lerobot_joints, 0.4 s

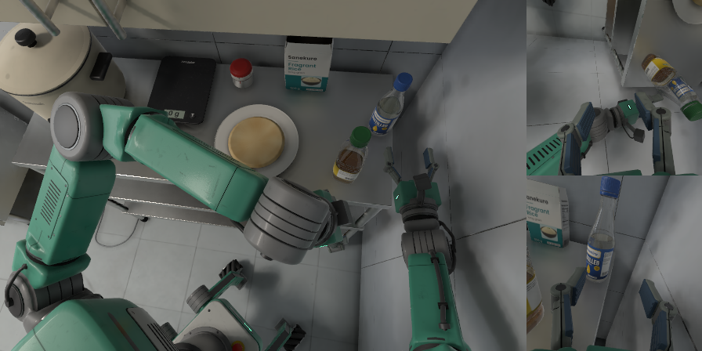R joints 129 -1 16 82 -50 36 -155, 745 -48 89, 75 64 -18, 65 -76 0, 71. L joints 125 9 91 86 103 86 -136, 492 -34 205, 39 -14 -91, 55 83 11, 56. Torso joints 75. Camera 360 -57 736, 19 30 -93, 70 -71 -9
{"right_j1.pos": 128.9, "right_j2.pos": -0.6, "right_j3.pos": 15.6, "right_j4.pos": 82.4, "right_j5.pos": -50.3, "right_j6.pos": 36.0, "right_j7.pos": -154.6, "right_grip.pos": 61, "left_j1.pos": 125.0, "left_j2.pos": 9.2, "left_j3.pos": 91.4, "left_j4.pos": 85.7, "left_j5.pos": 103.2, "left_j6.pos": 86.4, "left_j7.pos": -135.9, "left_grip.pos": 48, "t1.pos": 75.2}

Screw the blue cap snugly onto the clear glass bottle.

{"done": true}
